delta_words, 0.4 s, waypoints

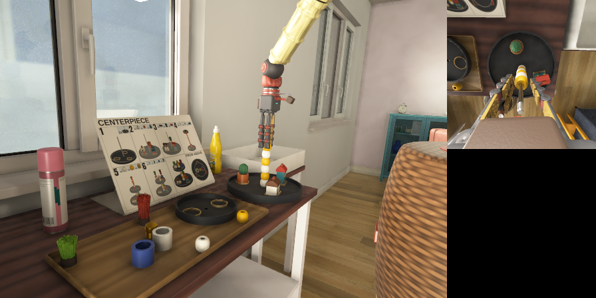R 178 166 1046, 0 100 -1, 55 1 84, 42. Base. Camera 361, 1 19 98, 100 -4 0

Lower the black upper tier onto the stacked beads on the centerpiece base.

R left 31 up 61 away 17 ccw 1 close 22
